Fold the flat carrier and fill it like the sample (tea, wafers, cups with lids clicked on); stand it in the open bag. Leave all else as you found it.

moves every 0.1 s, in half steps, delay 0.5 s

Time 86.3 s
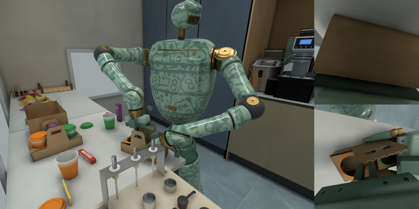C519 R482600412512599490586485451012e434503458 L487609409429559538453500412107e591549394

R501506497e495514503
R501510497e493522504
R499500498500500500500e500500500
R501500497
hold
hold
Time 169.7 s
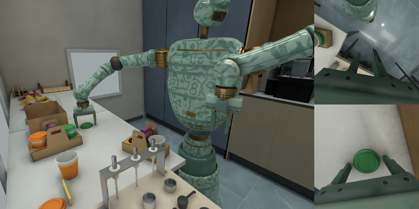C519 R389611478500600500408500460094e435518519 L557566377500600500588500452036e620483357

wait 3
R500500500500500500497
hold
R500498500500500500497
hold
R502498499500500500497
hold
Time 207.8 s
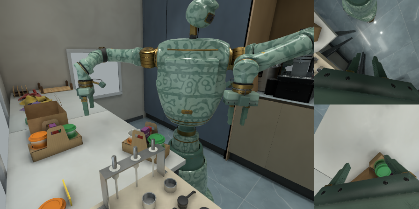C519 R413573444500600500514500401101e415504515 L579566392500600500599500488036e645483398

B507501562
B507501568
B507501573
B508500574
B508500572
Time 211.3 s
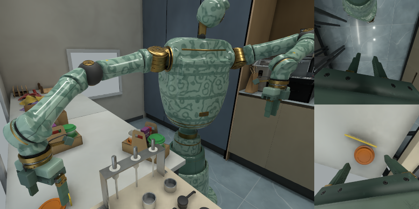C519 R423598336501600501596500473101e437518402 L628566414500600500590500543036e681483454

R496512502498520501500
R496522505498536501500
R492528507500546500493
R493534504500536500500
R496538502500522500500e516514484
R499534503500510500500
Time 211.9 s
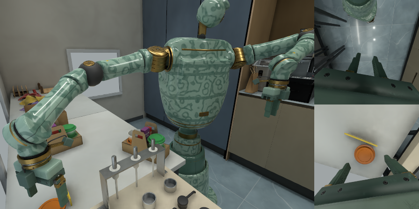C519 R423598335500600500596500471101e438519402 L628566414500600500590500543036e681483454

R500526500
R499514503
R500504500498500501500
hold
hold
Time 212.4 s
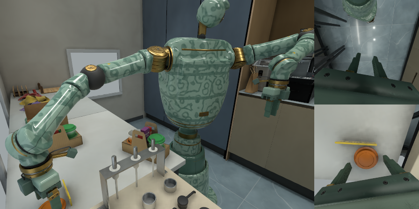C519 R422607336500600500582500443094e440523400 L628566414500600500590500543036e681483454

hold
R501502502
R501506502
R500508500
R500498500
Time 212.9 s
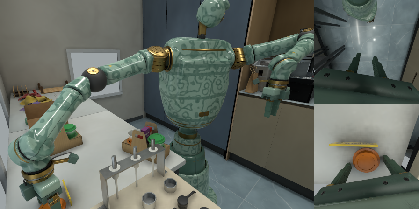C519 R422611336500600499582500442094e442524399 L628566414500600500590500543036e681483454

hold
hold
hold
hold
hold
R500500500500500500491
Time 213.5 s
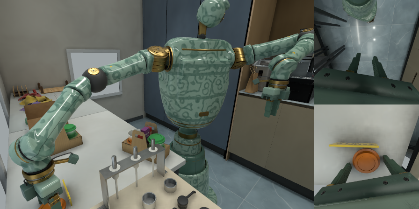C519 R422611336500600499582499442094e442525399 L629566414500600500590500543036e681483454

hold
R501498502
hold
hold
hold
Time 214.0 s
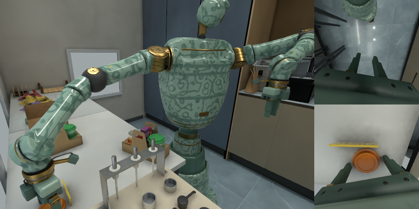C519 R422611336500600499582500442094e442524399 L628566414500600500590500543036e681483454

R500498500500500500497
hold
R500500500500500500497
hold
R500500500500500500497
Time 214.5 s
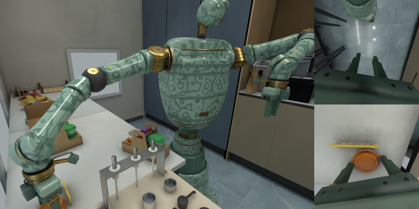C519 R422611336500600499582500442085e442524399 L628566414500600500590500543036e681483454

hold
hold
hold
R499482503
R501460502
R501434502
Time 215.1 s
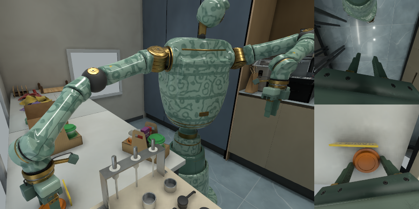C519 R422611336500600500582500442078e442524398 L628566414500600500590500543036e681483454

R507420508500504500500
R525418529500510500500
R550426553500518500500
R567436572500524500500
R577446585502528499500
R582450590501530497500
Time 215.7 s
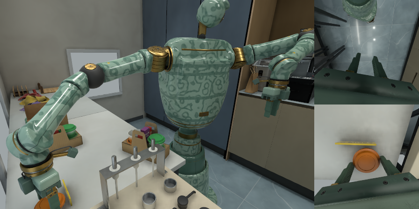C519 R422603336500600499582500442078e438520401 L628566414500600500590500543036e681483454

R583450589501530497500
R580452586502528499500
R574456580502526499500e488486552
R555468559502518499500
R536480540504512498500
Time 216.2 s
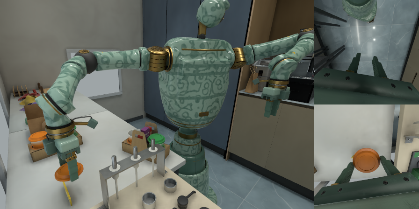C519 R435584351499600499570500429078e427508420 L628566414500600500590500543036e681483454

R518492520504506498500
hold
hold
hold
B499499497
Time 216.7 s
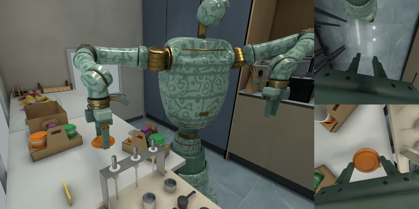C519 R455573372499600499552499415078e422503435 L628566414500600500590500543036e681483454

B496498489
B493496477
B489493464
B485491453
B481489443
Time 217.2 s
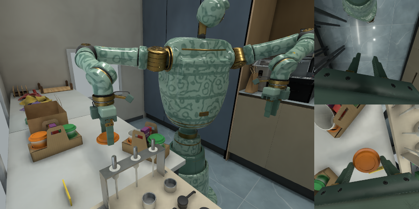C519 R457572375500600500550500413078e422502436 L628566414500600500590500543036e681483454

B479488435
R499498503 B477487429
B475487425
B475487423
B475487423
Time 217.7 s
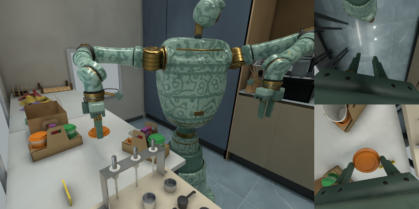C519 R442572388499600500541501409078e414502453 L617566410500600500594500534036e673483445

B475486425
B477487429
B479488436
B482490444
B485491454
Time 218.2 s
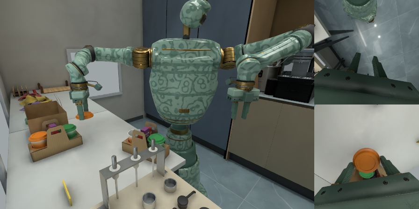C519 R411572431500600500515500401078e401502501 L586566406500600500600500508036e649483425

B489494465
B493496477
B497498489
hold
hold
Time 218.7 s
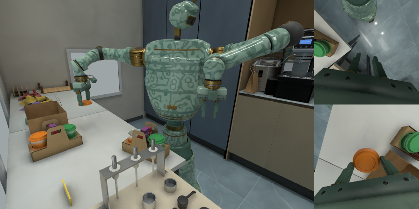C519 R393572478500600500490500401078e401502548 L556566410500600500598500483036e622483412

hold
hold
R513494491500490500500
R529488475500474500500
R554480452500452500500
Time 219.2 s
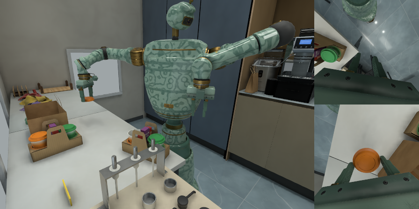C519 R390572492500600500482500402078e404502561 L547566412500600500597500475036e613483409

R578474434499434498500
R595478420499420498500
R600484413501412497500
R604490411501408497500
R605494410499408498500e478532366
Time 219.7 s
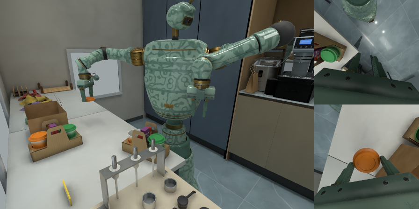C519 R393571490500600500491500400078e403503560 L547566412500600500597500475036e613483409

R607498409499408498500e490528354
R605498412499410498500
R606500411499410498500
R605500410499410498500
R605502410499408498500
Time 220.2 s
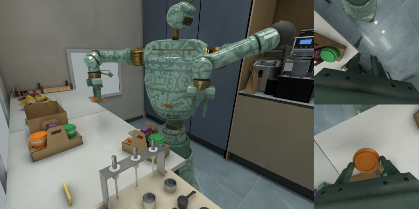C519 R418566469500600501561501421078e394510536 L547566412500600500597500475036e613483409

R605504412498410496500
R605506412498410496500
R602512412497410499500e588542394
R596524417497416499500e594552414
R586532428499426498500e589554435
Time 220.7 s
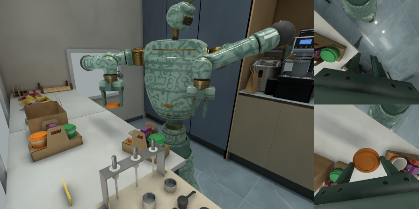C519 R446566444499600501600501495078e397517496 L547566412500600500597500475036e613483409

R561528450499448498500
R537522468497468499500
R515512485497486499500
hold
hold
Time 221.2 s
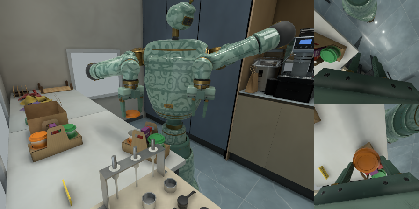C519 R474569421500600501570500571078e419526466 L548566412500600500597500475036e613483409

hold
hold
R489500506
R477502513500502500500
R464510518500506500500
